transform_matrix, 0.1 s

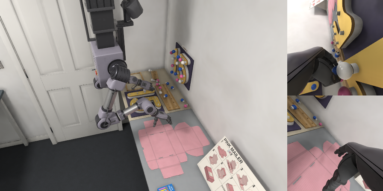R 295 -303 964, 1 -11 -99, 100 8 0, 96, tips 15 -12 123, 26 105 124, 5 106 125, -16 106 122, -40 102 103. L 413 236 875, 72 32 -61, -44 90 -5, 24, tips 15 -28 124, 22 -67 125, 5 -66 125, -12 -43 56, -28 -41 51. Base. Camera -141 -1256 2082, 23 74 -63, 95 -32 -2
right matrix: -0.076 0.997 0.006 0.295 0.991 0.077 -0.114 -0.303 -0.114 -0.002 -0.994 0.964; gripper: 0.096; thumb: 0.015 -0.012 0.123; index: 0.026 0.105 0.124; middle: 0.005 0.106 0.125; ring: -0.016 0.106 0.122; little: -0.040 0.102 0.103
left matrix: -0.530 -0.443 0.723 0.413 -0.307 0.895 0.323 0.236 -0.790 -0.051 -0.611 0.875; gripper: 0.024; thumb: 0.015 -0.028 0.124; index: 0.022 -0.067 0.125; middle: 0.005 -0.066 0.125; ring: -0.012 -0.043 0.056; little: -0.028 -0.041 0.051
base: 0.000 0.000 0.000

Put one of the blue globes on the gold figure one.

right matrix: -0.076 0.997 0.006 0.295 0.991 0.077 -0.114 -0.303 -0.114 -0.003 -0.994 0.965
left matrix: -0.530 -0.443 0.723 0.413 -0.307 0.895 0.323 0.236 -0.791 -0.051 -0.610 0.875; gripper: 0.025; thumb: 0.016 -0.027 0.124; index: 0.022 -0.068 0.125; middle: 0.005 -0.067 0.125; little: -0.028 -0.040 0.051
